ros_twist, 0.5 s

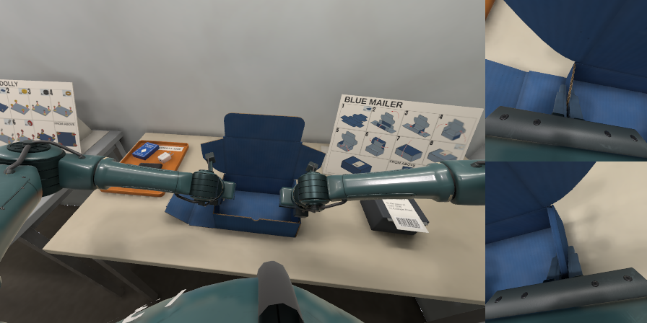R 474 -102 37, 44 1 -90, 0 -100 -1, 9. L 498 135 41, 60 -1 -80, -2 -100 0, 2. Base. Camera 108 11 535, 74 10 -67, 14 -99 0

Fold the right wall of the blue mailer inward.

right_twist: {linear: {x: 0.000, y: -0.001, z: 0.000}, angular: {x: 0.01, y: 0.00, z: 0.01}}
right_gripper: {position: 0.000}
left_twist: {linear: {x: 0.000, y: 0.000, z: 0.000}, angular: {x: 0.00, y: 0.00, z: 0.00}}
left_gripper: {position: 0.000}
cmd_vel: {linear: {x: 0.000, y: 0.000}, angular: {z: 0.000}}
